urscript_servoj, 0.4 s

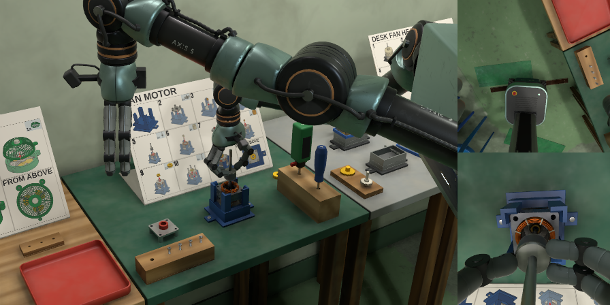R joints 12 41 90 40 -104 -31, 434 -480 129, -4 -2 -100, 86 50 -4, 23, tips 0 -22 130, 12 18 131, -12 18 131. L joints 99 -22 10 5 -107 114, 628 -10 473, 3 -2 -100, 2 -100 2, 126, tips 0 75 145, 12 -74 147, -12 -74 147. Torso joints 837. Base. Camera 480 893 964, -3 -87 -49, -100 2 1
servoj([0.2035, 0.7163, 1.5651, 0.6897, -1.8233, -0.5341]) # right
rq_move(209) # right
set_thumb([0.000, -0.022, 0.130]) # right
set_index([0.012, 0.018, 0.131]) # right
set_middle([-0.012, 0.018, 0.131]) # right
servoj([1.7274, -0.3773, 0.1767, 0.0805, -1.8716, 1.9904]) # left
rq_move(0) # left
set_thumb([0.000, 0.075, 0.145]) # left
set_index([0.012, -0.074, 0.147]) # left
set_middle([-0.012, -0.074, 0.147]) # left
set_torso([0.837])
set_base([0.000, 0.000, 0.0000])

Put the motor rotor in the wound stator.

servoj([0.1917, 0.6916, 1.5288, 0.6644, -1.7828, -0.5506]) # right
rq_move(239) # right
set_thumb([0.000, -0.009, 0.122]) # right
set_index([0.012, 0.007, 0.126]) # right
set_middle([-0.012, 0.007, 0.125]) # right
servoj([1.7336, -0.3769, 0.1650, 0.0829, -1.8661, 1.9899]) # left
set_base([0.000, 0.000, -0.0002])
